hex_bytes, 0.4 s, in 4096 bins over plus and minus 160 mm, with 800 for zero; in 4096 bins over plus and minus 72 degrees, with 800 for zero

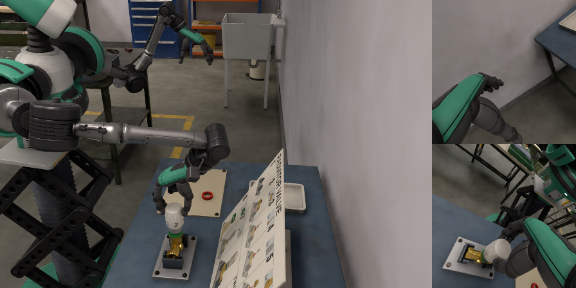R -103 575 722, 0 100 -1, -95 0 30, 36, tips 16 21 124, 24 72 126, 6 71 125, -10 42 56, -22 42 51. L -83 427 1469, 0 100 0, -99 0 11, 96, tips 15 12 123, 21 -106 124, 4 -106 125, -13 -107 122, -28 -104 102. Base. Camera 726, 0 48 88, 100 0 0

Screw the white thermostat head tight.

80F7FA8027F47FED33C84800800800800800800800800800800800800800800800800800800800800800000800800800800800800800800800800800800800800800800800800
